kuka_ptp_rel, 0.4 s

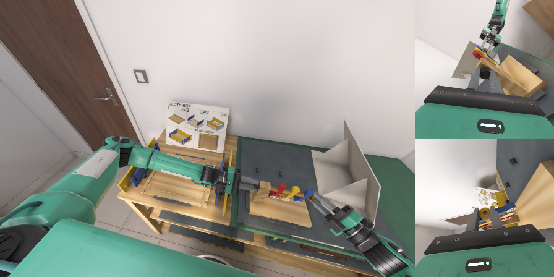R joints -35 59 3 117 -8 21 -32, 462 -340 175, 76 65 -7, -9 0 -100, 25. L joints 65 29 -108 100 -142 -25 -45, 465 -113 173, -1 -100 0, -40 0 -92, 23. Torso joints 724. Base. Camera 135 17 720, 71 16 -68, 22 -98 0

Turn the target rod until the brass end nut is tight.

R: PTP_REL {A1 0.04, A2 -0.02, A3 -0.05, A4 -0.05, A5 -0.01, A6 0.03, A7 -0.01}
R: GRIP(0.0)
L: PTP_REL {A1 -0.13, A2 -0.03, A3 0.10, A4 -0.02, A5 -0.11, A6 0.05, A7 -50.52}
L: GRIP(16.1)
